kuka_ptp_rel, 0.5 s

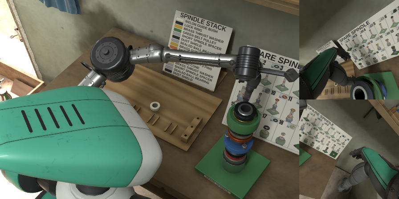R joints 105 75 -50 96 -96 101 -163, 467 -406 405, 2 0 -100, 100 3 2, 96, tips 15 -12 123, 21 106 124, 4 106 125, -13 107 122, -28 104 102. L joints 124 -4 -94 66 78 -92 85, 556 -106 298, 2 1 -100, -96 -29 -2, 63, tips 12 -12 125, 24 -90 125, 6 -90 125, -10 -40 66, -21 -39 60. Torso joints 228. Base. Camera -149 -341 1050, 51 44 -74, 61 -79 -5

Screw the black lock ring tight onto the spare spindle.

R: PTP_REL {A1 0.12, A2 -0.17, A3 0.02, A4 0.20, A5 -0.08, A6 0.19, A7 0.27}
L: PTP_REL {A1 0.32, A2 -6.20, A3 1.97, A4 -2.41, A5 0.11, A6 -7.66, A7 9.97}
L: GRIP(73.6)
L: SET_thumb({thumb_x 1.4, thumb_y 8.6, thumb_z 0.3})
SET_base({forward 0.1, left -0.2, turn_left -0.04})
